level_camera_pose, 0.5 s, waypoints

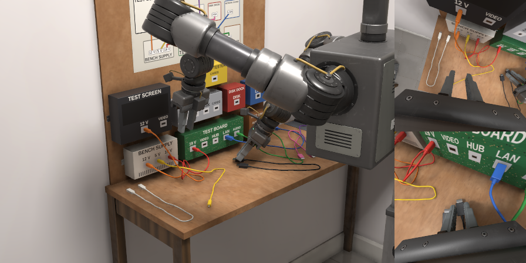R 131 754 1795, -58 81 8, 14 0 99, 19. L -48 565 1577, -18 97 18, 70 0 72, 26. Base. Camera 780, -1 35 94, 100 2 0
R533688699442581508514500599019 L488641644482597518570500572026 B500500500

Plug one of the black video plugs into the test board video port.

R531675693448581526546501589009
